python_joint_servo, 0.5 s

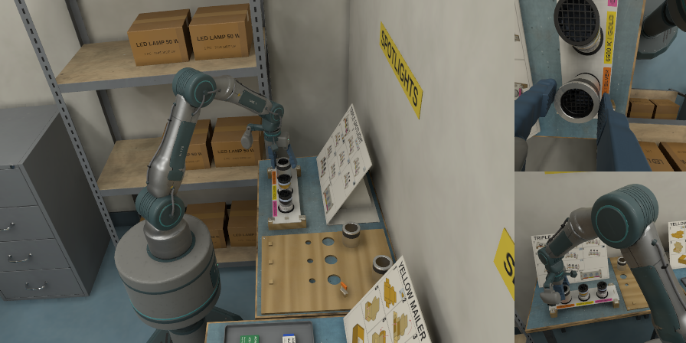R joints -40 27 105 1 48 -33, 435 338 92, 0 1 -100, -95 30 0, 67. Torso joints 101. Base. Camera 389 -1159 1183, -2 80 -60, 99 -5 -10
arm.servo_j([-0.693, 0.468, 1.836, 0.009, 0.830, -0.582])
arm.gripper.move(0.067)
torso.move(0.101)
base.move(0.000, 0.000, 0.000)

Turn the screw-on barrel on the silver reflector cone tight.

arm.servo_j([-0.633, 0.448, 1.870, 0.008, 0.831, -1.758])
